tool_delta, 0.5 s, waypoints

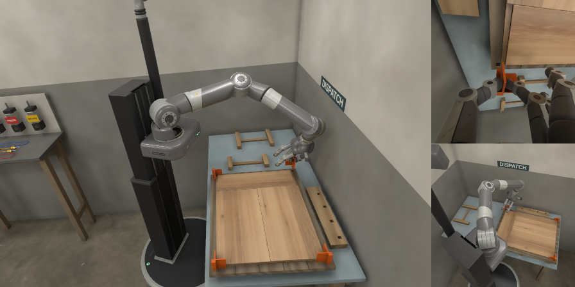R 342 893 1193, -16 91 37, -99 -16 -4, 0, tips 0 -12 175, 30 94 177, 0 10 177, -30 95 175. Base. Camera 1041, -5 53 84, 100 9 0

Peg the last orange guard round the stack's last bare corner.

R507497515500500499500t500526486i500500500m500461475r500500500 B500500500
